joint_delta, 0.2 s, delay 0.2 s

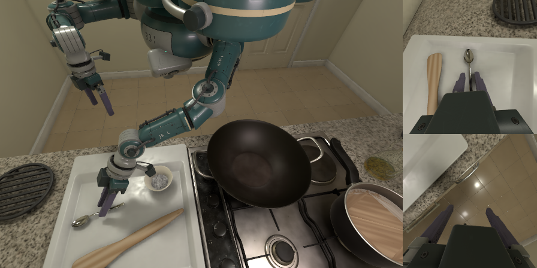R joints 87 29 -85 98 88 -94 69, 345 -94 121, 0 0 -100, 0 -100 0, 80. L joints 71 24 -88 56 61 -41 12, 564 149 29, 59 -14 -79, -45 -88 -18, 22. Torso joints 625. Camera 562 460 575, -54 -34 -77, -57 82 4

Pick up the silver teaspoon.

L488492500482499514493500
